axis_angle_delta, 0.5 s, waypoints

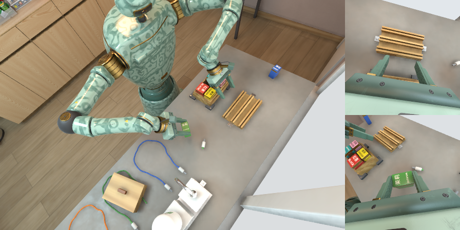R 542 -227 124, 42 58 -70, 81 -58 0, 52. L 577 55 100, 60 -2 -80, -3 -100 0, 70. Base. Camera 792 -409 870, -40 23 -89, 74 65 -17

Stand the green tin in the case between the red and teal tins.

right position: -5.9 18.9 2.4; rotation: 0.03 0.00 1.00 23.0; gripper: 4.4
left position: 6.6 18.1 -0.5; rotation: 0.06 0.98 -0.19 24.1
base: 0.0 0.0 0.0
